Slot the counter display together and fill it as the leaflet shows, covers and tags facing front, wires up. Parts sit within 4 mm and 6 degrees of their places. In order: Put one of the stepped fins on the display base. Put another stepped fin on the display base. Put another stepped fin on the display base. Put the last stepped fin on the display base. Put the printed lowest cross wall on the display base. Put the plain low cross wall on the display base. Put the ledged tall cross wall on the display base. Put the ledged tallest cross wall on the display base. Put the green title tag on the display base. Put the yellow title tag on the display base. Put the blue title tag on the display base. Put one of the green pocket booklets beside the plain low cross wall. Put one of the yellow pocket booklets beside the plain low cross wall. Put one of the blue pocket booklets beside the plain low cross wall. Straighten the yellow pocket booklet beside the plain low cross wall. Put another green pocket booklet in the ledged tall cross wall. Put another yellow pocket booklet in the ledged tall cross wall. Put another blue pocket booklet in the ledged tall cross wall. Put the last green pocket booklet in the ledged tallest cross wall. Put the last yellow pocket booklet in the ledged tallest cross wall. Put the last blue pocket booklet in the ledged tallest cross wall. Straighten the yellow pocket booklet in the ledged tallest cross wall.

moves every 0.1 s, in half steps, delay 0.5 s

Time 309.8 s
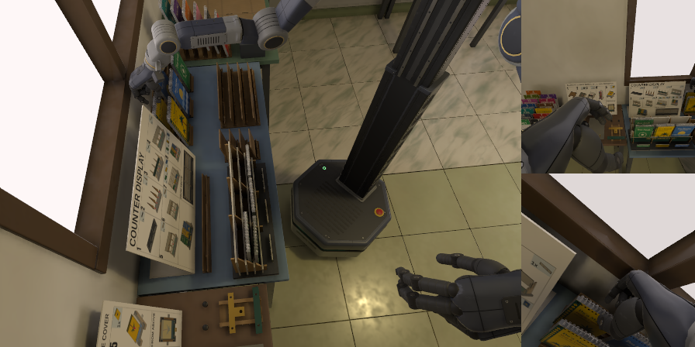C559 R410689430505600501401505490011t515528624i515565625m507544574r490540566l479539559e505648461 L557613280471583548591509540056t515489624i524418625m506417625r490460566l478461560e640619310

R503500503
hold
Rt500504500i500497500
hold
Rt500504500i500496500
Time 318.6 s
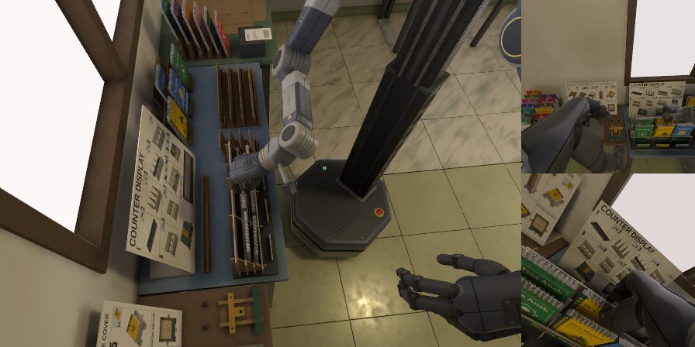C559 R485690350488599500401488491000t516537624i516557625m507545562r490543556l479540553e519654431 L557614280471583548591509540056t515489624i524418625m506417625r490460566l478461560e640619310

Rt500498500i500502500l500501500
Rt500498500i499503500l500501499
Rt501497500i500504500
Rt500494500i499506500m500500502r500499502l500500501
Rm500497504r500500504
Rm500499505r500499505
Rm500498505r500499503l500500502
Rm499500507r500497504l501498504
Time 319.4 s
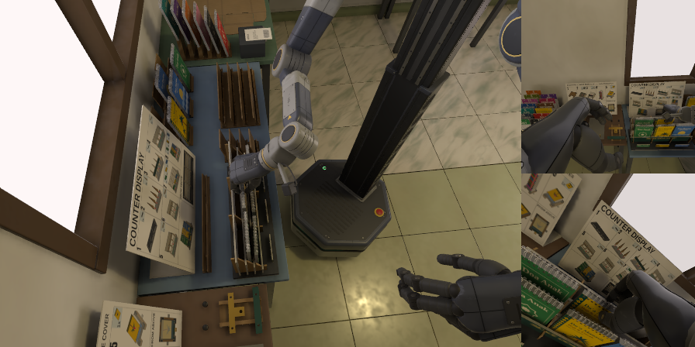C559 R485690350488599499401488491002t515535624i516559626m507545562r490543556l478541554e519654431 L557614280471583548591509540056t515489624i524418625m506417625r490460566l478461560e640619310

R500484503
R500458503r500499503l501499503
R496432510m500501502r500500502
R488414521501500499500
R471428544500500497500r500500501e479494513
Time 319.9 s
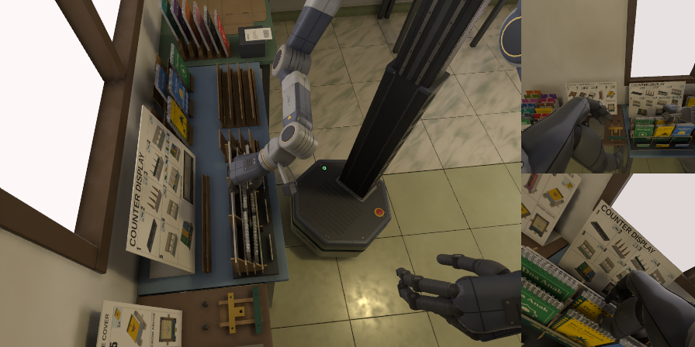C559 R485690350488599499401488491010t515529624i515565626m507543568r490542561l478540555e519654431 L557614280471583548591509540056t515489624i524418625m506417625r490460566l478461560e640619310

R452462573500500497500e491508547
R441492593501500496500
R437502598501500496500
R438506596500500497500
R440506595500500497500
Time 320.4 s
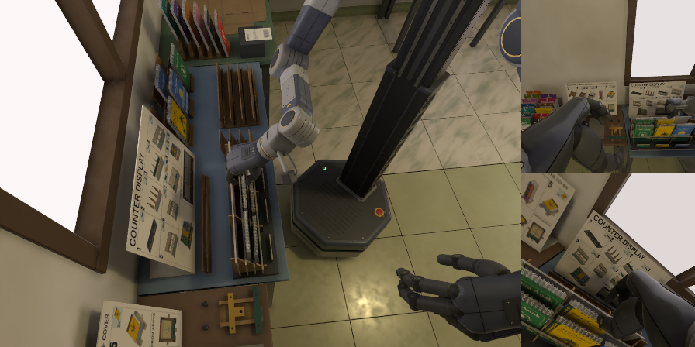C559 R484676351489599500401489491010t515529624i515565626m506543574r490540565l479539559e517652430 L557614280471583548591509540056t515489624i524418625m506417625r490460566l478461560e640619310

R438506593501500496500
R437504595e518508536
R438504596500500497500
R438506596501500496500
R440506595501500496500
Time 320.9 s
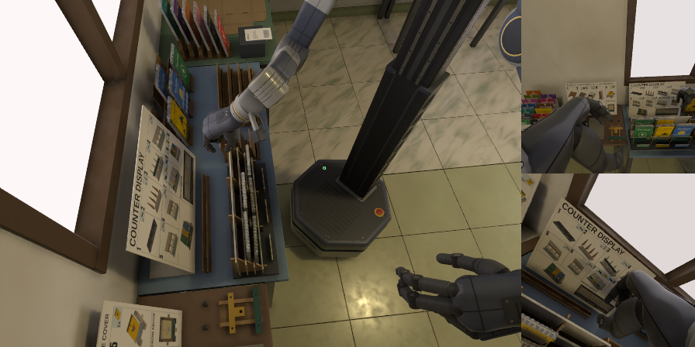C559 R469672374492600500401492491010t515529624i515565626m506544574r490540565l479539559e521657445 L557613280471583548591509540056t515489624i524418625m506417625r490460566l478461560e640619310

R440506595500502497500
R437504595500502497500
R438504593500500497500
R440506595500500497500e475488526
R440506595500500497500e468484530
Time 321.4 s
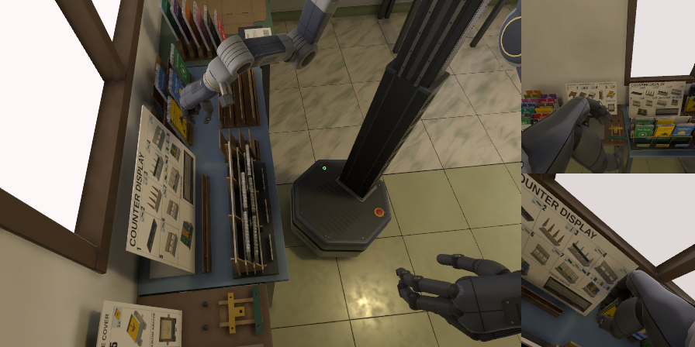C559 R452674400496600500401496490010t515529624i515565626m506544574r490540565l479539559e527660455 L557613280471583548591509540056t515489624i524418625m506417625r490460566l478461560e640619310

R440504595500500497500
R440504595500500497500
R440504595500500497500
R440504595501500496500
R440508589
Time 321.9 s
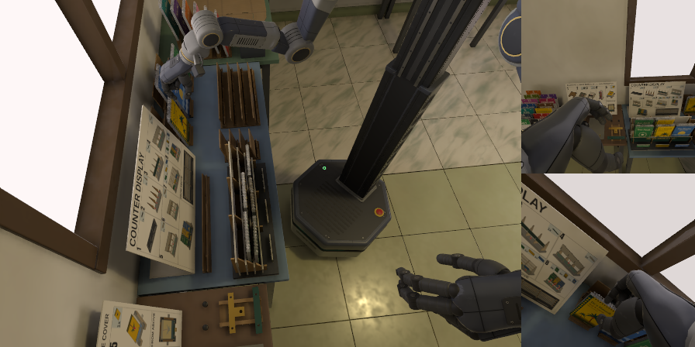C559 R435676425500600500400500491010t515529624i515565626m506544574r490540565l479539559e524658460 L557613280471583548591509540056t515489624i524418625m506417625r490460566l478461560e640619310

R442518580500500497500
R452528559
R467538532
R482534510
R496516502
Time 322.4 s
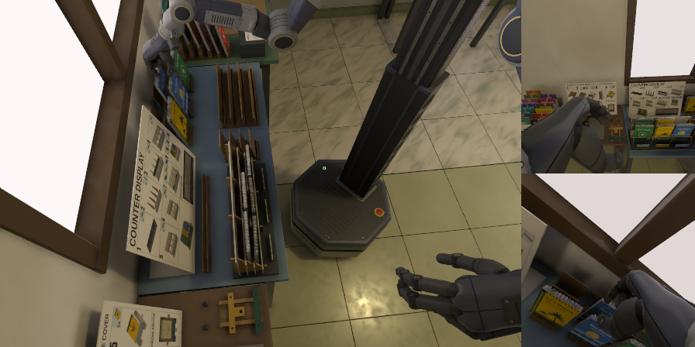C559 R418677451504600501401504490010t515529624i515565626m506544574r490540565l479539559e513652468 L557613280471583548591509540056t515489624i524418625m506417625r490460566l478461560e640619310

hold
hold
hold
hold
hold
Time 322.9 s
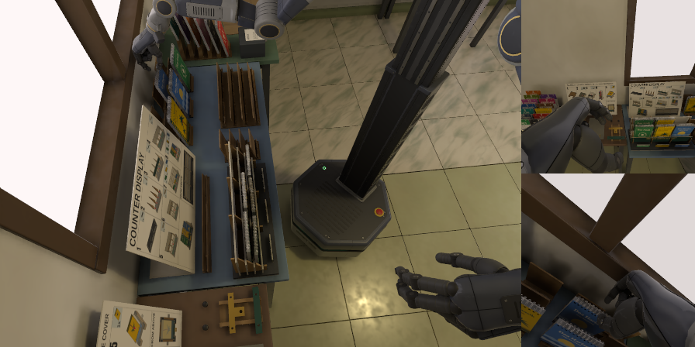C559 R406685464506600500401506490010t515529624i515565626m506544574r490540565l479539559e505645471 L557613280471583548591509540056t515489624i524418625m506417625r490460566l478461560e640619310

R503500497
R503500497
hold
hold
R503510500
R504522501e503500503
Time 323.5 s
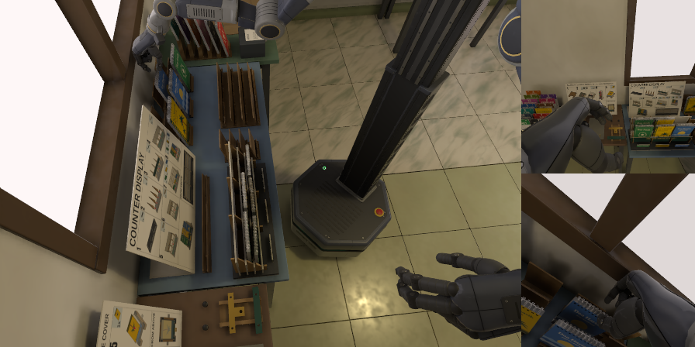C559 R406686464505600501401505490010t515529624i515565626m506544574r490540565l479539559e505646471 L557613280471583548591509540056t515489624i524418625m506417625r490460566l478461560e640619310

R507528501
R506526503
R509524503
R507520501
R504512501
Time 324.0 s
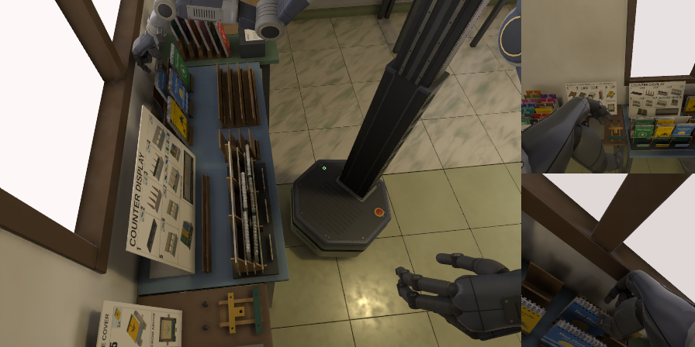C559 R406687463505600501401505490010t515529624i515565626m506544574r490540565l479539559e506646471 L557613280471583548591509540056t515489624i524418625m506417625r490460566l478461560e640619310

hold
hold
hold
hold
hold
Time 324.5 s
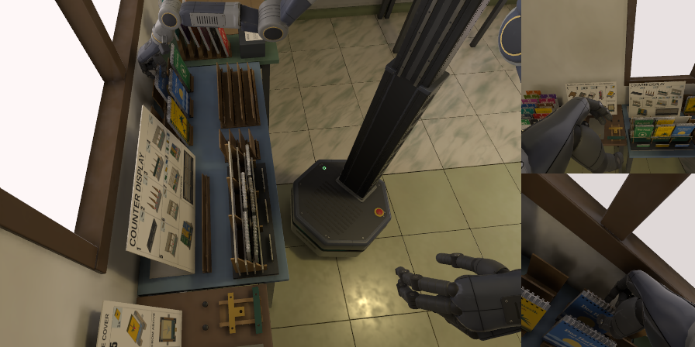C559 R407693463506600501401506490010t515529624i515565626m506544574r490540565l479539559e508647471 L557613280471583548591509540056t515489624i524418625m506417625r490460566l478461560e640619310

R503498503
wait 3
Rt500505500i501494500
hold
Rt500505500i501494500
Rt500504500i501494500
Rt500504500i501494500
Rt500504500i500495500
Rt500504499i500495498
Rt500508497i501490496m500500498r500501498l500501498
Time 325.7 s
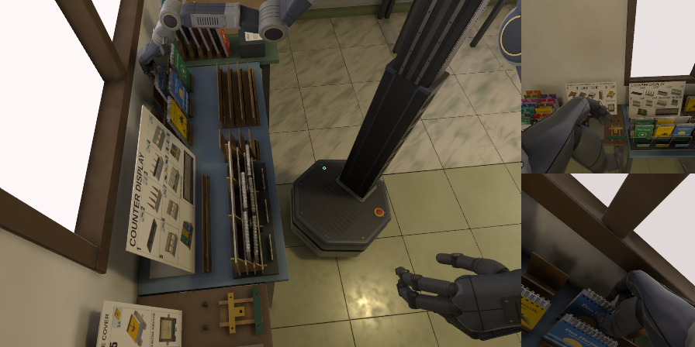C559 R407694464505600501401505490005t515532624i516561626m506544574r490540565l479539559e508648471 L557613280471583548591509540056t515489624i524418625m506417625r490460566l478461560e640619310

Rt501513495i502486494m500500497r500500497l501500497
Rm500500497r500500497l501500497
Rt501514495m500500497r500500497l501500497
Rm500500497r500500497
Rt501513496i502486495m500500497r500500497l500500498
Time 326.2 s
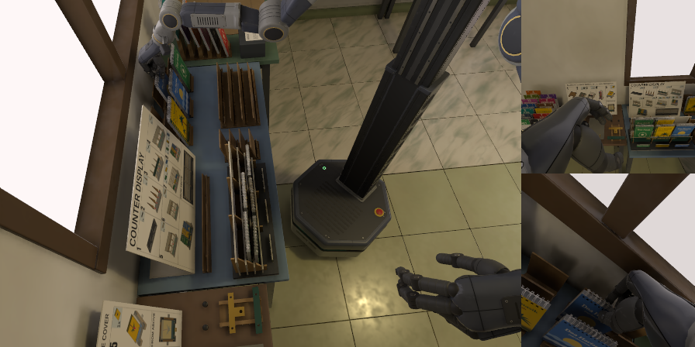C559 R407694464505600501401505490000t515535625i516556627m506544574r490540565l479539559e508647471 L557613280471583548591509540056t515489624i524418625m506417625r490460566l478461560e640619310

Rm500500497r500500497l500500498
hold
R500482500m500500497r500501498l500501498
R497456500
R499426501500500506500t501514495m500500497r499501499
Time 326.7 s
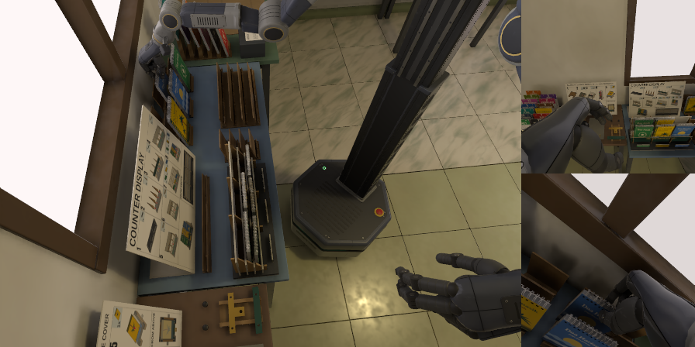C559 R407694464505600501401506490000t515536624i516556626m506544569r490540561l479539555e508648471 L557613280471583548591509540056t515489624i524418625m506417625r490460566l478461560e640619310

R506404503499500513500
R513392501498500517500m500501498r499501499l500501499
R516388501498500517500e503498514
R517390500497500514500
R518392493497498514500r500502499
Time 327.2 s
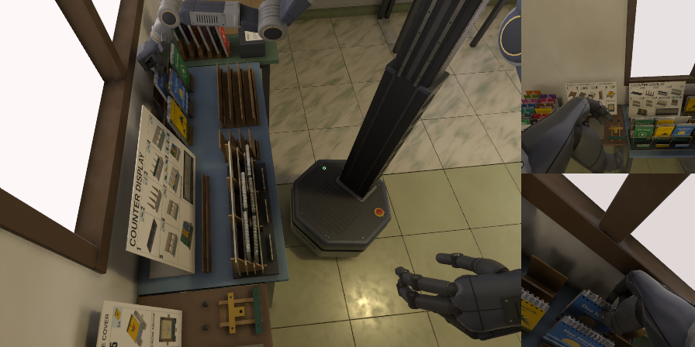C559 R407690463505600501401505490000t515536624i516555626m506544565r491541557l479540552e507647471 L557613280471583548591509540056t515489624i524418625m506417625r490460566l478461560e640619310

R532414472499500513500
R555450445499500507500
R570482424
R573494418
R575500416e532524475
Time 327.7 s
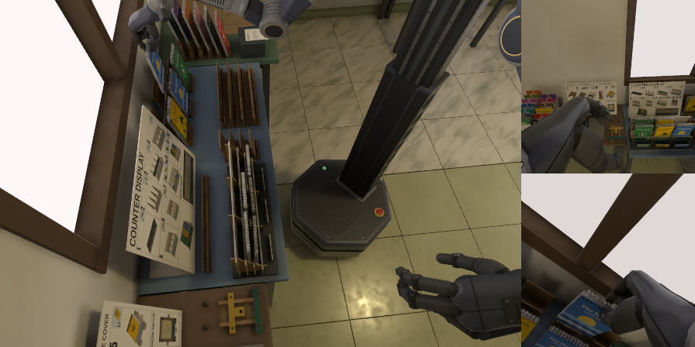C559 R409662464491600499401491491000t515536624i516555626m506545563r490542556l478541551e509647474 L557613280471583548591509540056t515489624i524418625m506417625r490460566l478461560e640619310

R573502418e531522477
R573502418e529520472
R573502418e526516473
R573502418e522514474
R573502418e515510476
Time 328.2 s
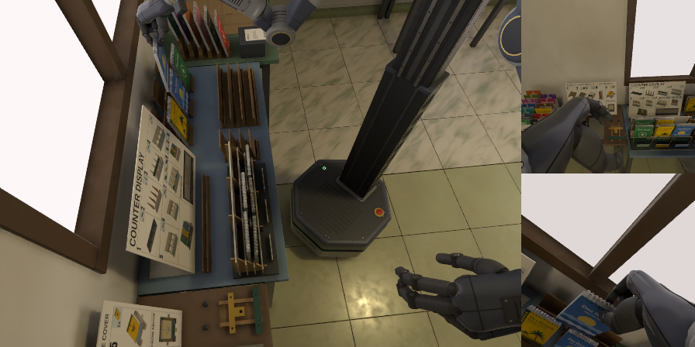C559 R423649448484599498402484490000t515536624i516555626m506545563r490543556l478541551e514652469 L557613280471583548591509540056t515489624i524418625m506417625r490460566l478461560e640619310

R573502418e511508477
R572500419e505504477
R572502419e497502477
R572502419
R572500419
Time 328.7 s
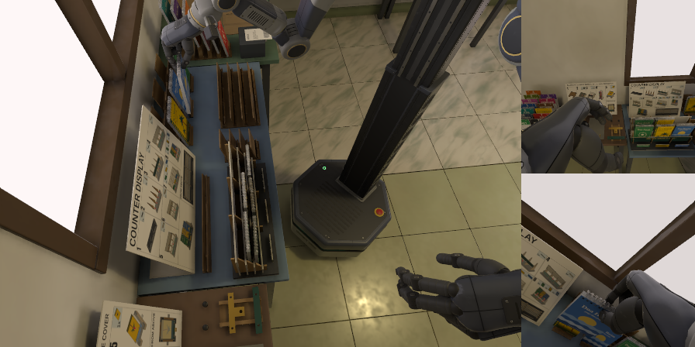C559 R443650425484599498402484490000t515536624i516555626m506545563r490543556l478541551e523657461 L557613280471583548591509540056t515489624i524418625m506417625r490460566l478461560e640619310

R572500419
R570504421
R569506422
R554520438500500497500e482490466
R529546464501502496500
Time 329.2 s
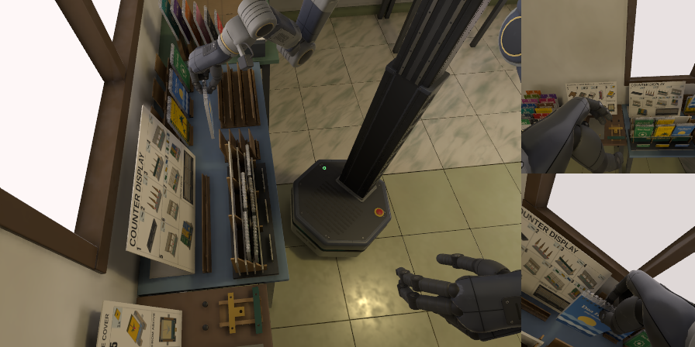C559 R463651402485599498402484490000t515536624i516555626m506545563r490543556l478541551e524659455 L557614280471583548591509540056t515489624i524418625m506417625r490460566l478461560e640619310

R508558486500502494500
R500554497500502494500t502513496
R499538501
R500516503
R500502503
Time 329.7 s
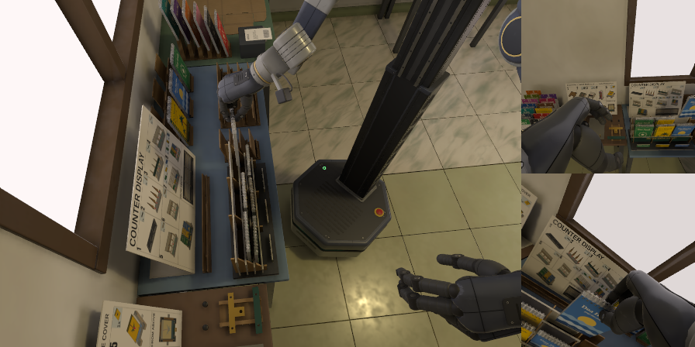C559 R481653381485599499402485490000t515536624i516555626m506545563r490543556l478541551e519656445 L557614280471583548591509540056t515489624i524418625m506417625r490460566l478461560e640619310

hold
hold
hold
hold
R500500506
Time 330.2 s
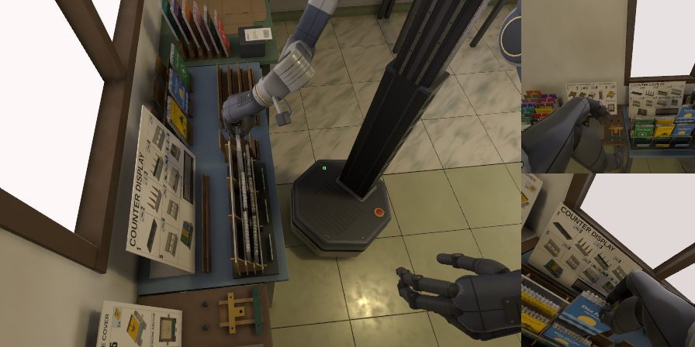C559 R482665378488599500401488492000t515536624i516555626m506545563r490543556l478541551e525659447 L557613280471583548591509540056t515489624i524418625m506417625r490460566l478461560e640619310

hold
R499498504
Rt502514495i502487495
hold
Rl501499502
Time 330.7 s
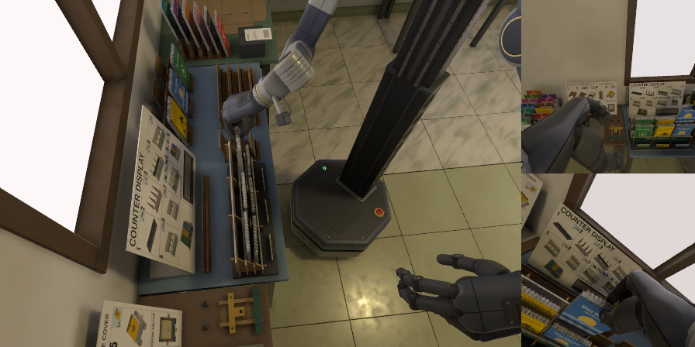C559 R482665378488599500401488492000t515536624i516555626m506545563r490543556l478541551e525659447 L557614280471583548591509540056t515489624i524418625m506417625r490460566l478461560e640619310

hold
hold
Rl501500502
hold
Rl501499502
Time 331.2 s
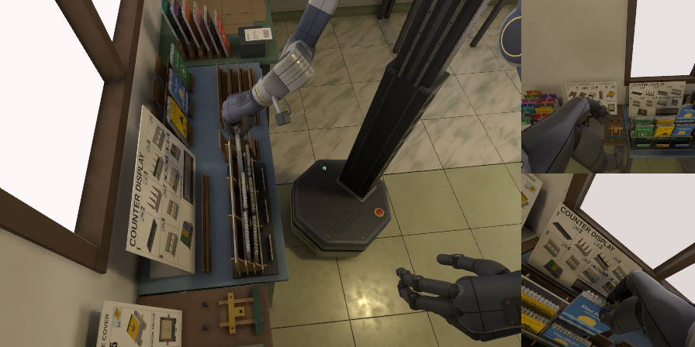C559 R482665378488599500401488492000t515536624i516555626m506545563r490543556l478541551e525659447 L557614280471583548591509540056t515489624i524418625m506417625r490460566l478461560e640619310

hold
hold
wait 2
R504504504499502499500
R509512505499504499500
R507516504499504501500
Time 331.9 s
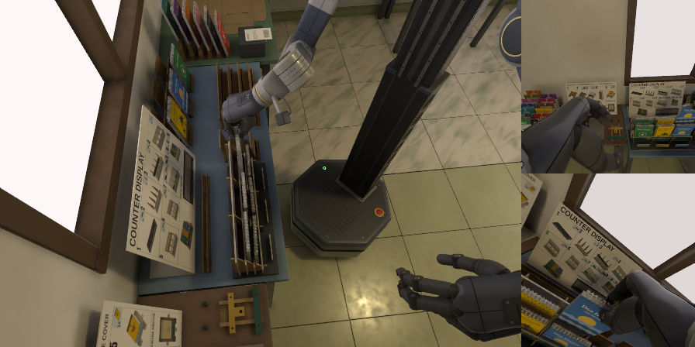C559 R482665378488599500401488492000t515536624i516555626m506545563r490543556l479539554e525659447 L557614280471583548591509540056t515489624i524418625m506417625r490460566l478461560e640619310

R503520503
R496528504
R492536503
R494548503
R499558504
R502564504
R503560503
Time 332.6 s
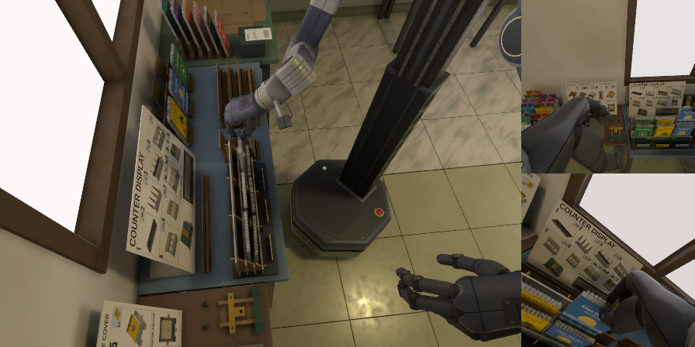C559 R483669379488599499401488494000t515536624i516555626m506545563r490543556l479539554e528660448 L557614280471583548591509540056t515489624i524418625m506417625r490460566l478461560e640619310

R503544503
R500524503
R500510503
hold
hold
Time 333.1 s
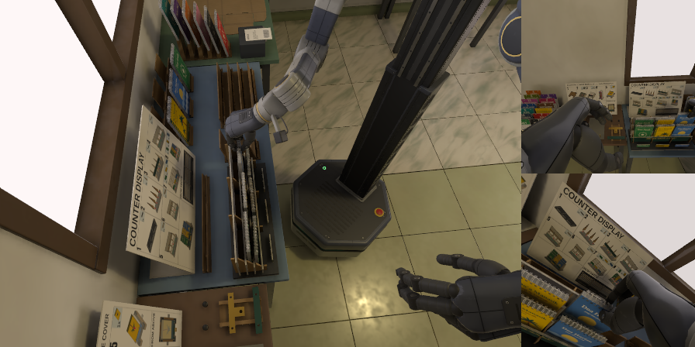C559 R482683379488599499401488494000t515536624i516555626m506545563r490543556l479539554e537662452 L557614280471583548591509540056t515489624i524418625m506417625r490460566l478461560e640619310

Rt501507498i501493498l500499501
Rt500501500i500499500l500500501
Rt500499500i500501500l500501500
Rt500497500i500502500l500501499
Rt500496499i499504499
Rt500493500i499509499m500500502r500499502l501500501
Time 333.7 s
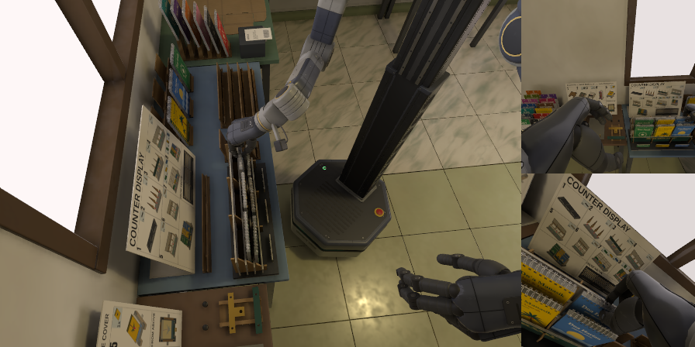C559 R482689379488599499401488494000t515536624i516556626m506545563r490543556l479539555e541662453 L557614280471583548591509540056t515489624i524418625m506417625r490460566l478461560e640619310

Rt500495500m500497504r500499503l501499503
Rt500498500i499505500m500500505r500498507l501499504
Ri500501500m500498505r500499504l500500503
Rm500500507l500500502
R500484503r500498503
R500458503m500501504
R495434511r500499503e460494492
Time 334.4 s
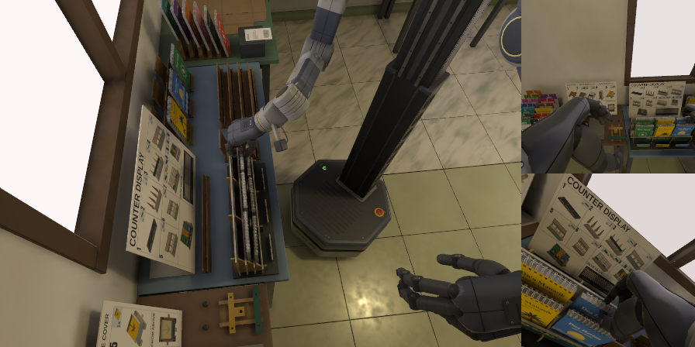C559 R482690379488599499401488494010t515529624i515564625m506544565r490543557l479539556e540662453 L557614280471583548591509540056t515489624i524418625m506417625r490460566l478461560e640619310

R488418524
R474432550500500497500r500501501
R461468579501500496500
R450496596501500496500r500500501
R446506600500498497500
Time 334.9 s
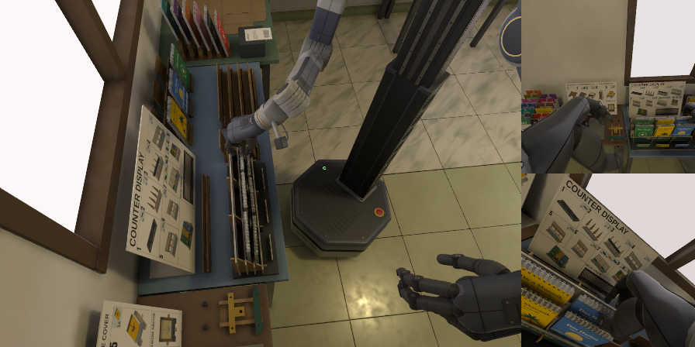C559 R482685379488599499401488494011t515529624i515565625m507543573r490540564l478539559e539662453 L557614280471583548591509540056t515489624i524418625m506417625r490460566l478461560e640619310

R446510600500498497500
R447512599501500496500
R447510599501500496500
R446512600500500497500
R446512600500500497500
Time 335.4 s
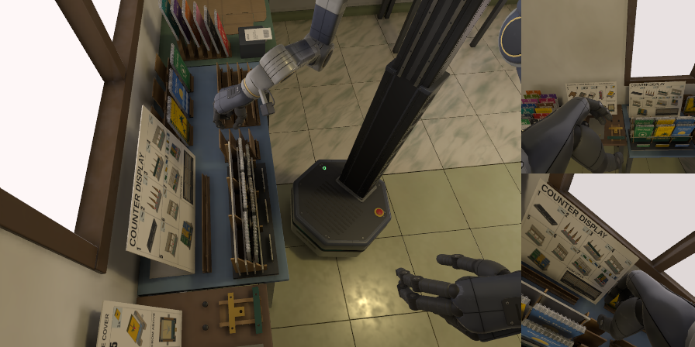C559 R474673394490600499401490494011t515529624i515565625m507543574r490540566l478539559e541663455 L557614280471583548591509540056t515489624i524418625m506417625r490460566l478461560e640619310

R447510602501498496500
R448510600
R447510599500500497500
R447510599500500497500e453492529
R447510599501500496500
